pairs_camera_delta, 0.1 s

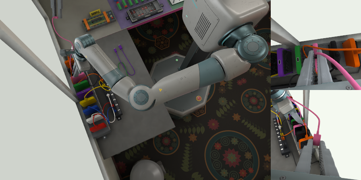R -379 -362 1020, -8 93 35, -99 -10 3, 16. L -314 -86 1102, -39 43 81, -41 -87 26, 7. Base. Camera 1226, 0 -29 -96

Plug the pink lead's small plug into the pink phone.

R: position x=+0 y=+0 z=+0 grip=-16 | L: position x=+0 y=+0 z=+1 rotation rx=+0.0 ry=+0.2 rz=+0.0 grip=+12 | base forward=+0 left=+0 turn_left=+0.0
